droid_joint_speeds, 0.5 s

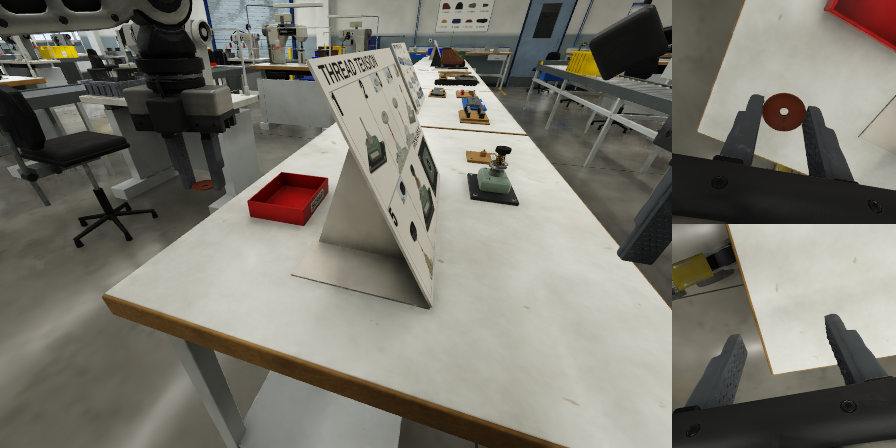R joints 156 46 -121 119 -43 90 157, 300 -179 146, 0 0 -100, 99 -11 0, 66. L joints 135 46 -121 88 119 -95 42, 456 274 111, -1 0 -100, 12 -99 0, 34. Torso joints 237. Base. Head 11 33. Camera 127 17 280, 82 16 -55, 19 -98 0

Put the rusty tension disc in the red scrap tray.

[0.00, 0.00, 0.00, 0.00, 0.00, 0.00, 0.00, 0.40, -0.45, -0.63, 0.12, -0.92, 0.02, 0.04, -0.51, 0.74, 0.001, 0.001, 0.000, -0.001, 0.00, 0.00]
